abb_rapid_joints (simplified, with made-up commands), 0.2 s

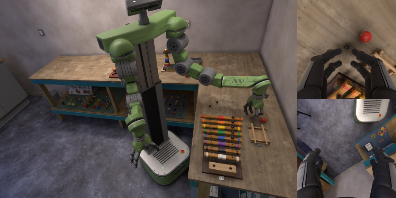R joints 28 -36 91 63 105 165 -13, 387 -361 145, 0 0 -100, 0 100 0, 126, tips 18 -74 147, 18 74 147, -18 74 147, -18 -74 147. L joints 19 14 47 40 136 126 -81, 566 367 48, 0 0 -100, 95 -30 0, 24, tips 18 20 147, 18 -20 146, -18 -20 147, -18 19 147. Torso joints 741. Base. Camera 906 -571 955, -68 39 -62, 60 79 -15
T_ROB_R: MoveAbsJ [28.2,-35.7,90.7,63.3,104.7,165.0,-13.5], v10, fine, tool0;
T_ROB_R: g_MoveTo 126.1;
T_ROB_R: Set_thumb [18.4,-73.8,146.7];
T_ROB_R: Set_index [18.4,73.6,146.7];
T_ROB_R: Set_middle [-18.4,73.6,146.7];
T_ROB_R: Set_ring [-18.4,-73.6,146.7];
T_ROB_L: MoveAbsJ [19.3,14.2,47.3,39.7,135.6,126.2,-81.3], v10, fine, tool0;
T_ROB_L: g_MoveTo 23.6;
T_ROB_L: Set_thumb [18.4,20.0,146.7];
T_ROB_L: Set_index [18.4,-19.6,146.5];
T_ROB_L: Set_middle [-18.4,-19.8,146.6];
T_ROB_L: Set_ring [-18.4,19.4,146.8];
Set_torso [741.1];
Set_base [0.0,0.0,0.0];

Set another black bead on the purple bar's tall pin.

T_ROB_L: MoveAbsJ [19.3,14.7,45.1,40.0,137.1,123.8,-79.8], v50, fine, tool0;
T_ROB_L: g_MoveTo 22.3;
T_ROB_L: Set_thumb [18.4,18.5,146.7];
T_ROB_L: Set_index [18.4,-18.2,146.5];
T_ROB_L: Set_middle [-18.4,-18.3,146.6];
T_ROB_L: Set_ring [-18.4,18.1,146.9];
